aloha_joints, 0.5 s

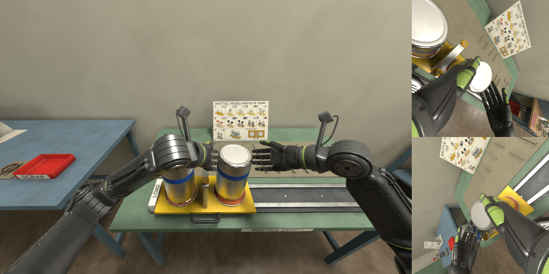R joints 32 50 -10 130 75 -72 131, 452 -141 339, 26 96 -8, 64 -23 -73, 30, tips 56 104 74, 26 143 97, 4 153 102, -17 145 97, -40 123 85. L joints 62 18 -52 124 44 -84 161, 448 -89 338, 23 -96 -17, -64 -28 72, 29, tips 55 -104 74, 27 -143 97, 4 -153 102, -17 -144 98, -40 -124 84. Torso joints 402. Base. Head 0 34. Camera 111 -2 623, 82 0 -57, 0 -100 0
[1.085, 0.323, -0.903, 2.161, 0.762, -1.465, 2.803, 0.31, 0.055, -0.104, 0.074, 0.027, -0.143, 0.097, 0.004, -0.153, 0.102, -0.017, -0.144, 0.098, -0.040, -0.124, 0.084, 0.566, 0.875, -0.180, 2.266, 1.305, -1.254, 2.294, 0.31, 0.056, 0.104, 0.074, 0.026, 0.143, 0.097, 0.004, 0.153, 0.102, -0.017, 0.145, 0.097, -0.040, 0.123, 0.085, 0.402, 0.000, 0.000, 0.000, 0.001, 0.600]

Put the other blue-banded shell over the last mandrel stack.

[1.020, 0.330, -0.905, 2.153, 0.747, -1.371, 2.777, 0.15, 0.055, -0.104, 0.074, 0.027, -0.142, 0.098, 0.002, -0.135, 0.118, -0.012, -0.141, 0.102, -0.041, -0.124, 0.084, 0.513, 0.849, -0.187, 2.253, 1.319, -1.206, 2.254, 0.15, 0.056, 0.104, 0.074, 0.026, 0.143, 0.098, 0.002, 0.127, 0.122, -0.017, 0.145, 0.097, -0.040, 0.123, 0.085, 0.402, 0.000, 0.000, 0.000, 0.003, 0.600]
